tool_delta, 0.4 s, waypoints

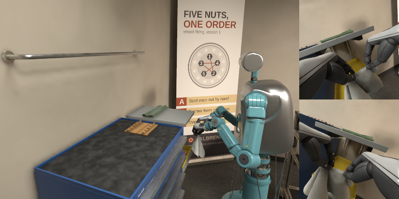R 373 597 1390, -38 88 -30, -88 -25 40, 0, tips 11 48 122, 21 47 124, 4 57 127. L 344 596 1325, -3 88 48, 89 24 -39, 0, tips 17 -40 125, 22 -54 126, 4 -52 126. Base. Camera 1439, 0 24 97, 100 1 0

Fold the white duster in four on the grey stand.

R518511461500500500500t505507498i500497499m501492496 L518490461501499501500t499486495i498511496m500505497 B500500500
